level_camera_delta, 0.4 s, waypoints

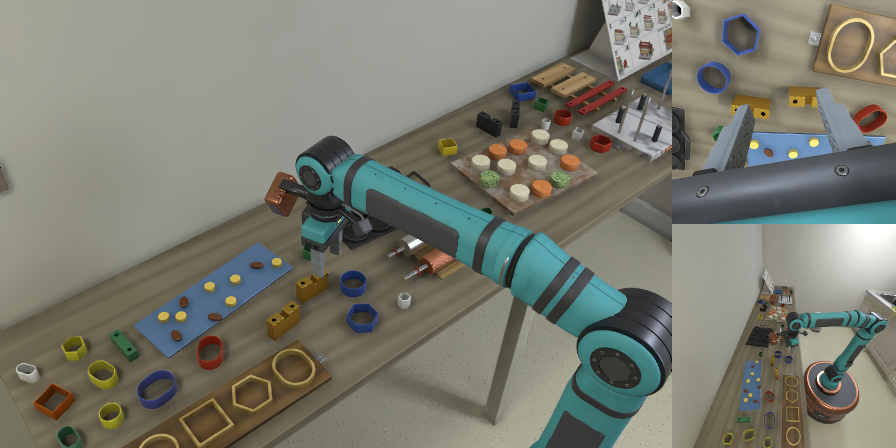R -14 954 955, 0 100 -1, -46 -1 -89, 58. Camera 1181, 0 67 74, 100 0 0

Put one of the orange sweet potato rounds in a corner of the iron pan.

R635525611501495500500
